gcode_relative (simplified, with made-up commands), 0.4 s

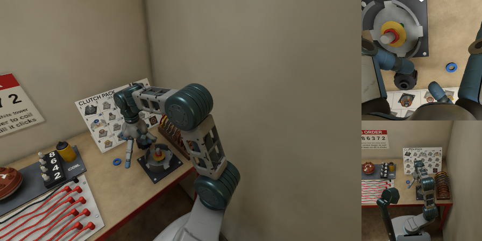R 512 -81 992, 0 -1 -100, 78 63 0, 40, tips 0 -29 128, 124 0 139, 0 30 128, -124 0 138. Base. Camera 4 107 1567, 57 -51 -64, -66 -75 0

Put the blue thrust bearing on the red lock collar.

G91 G1 X59.9 Y65.9 Z-28.3 A0.4 B0.1 C-3.1 S39.7
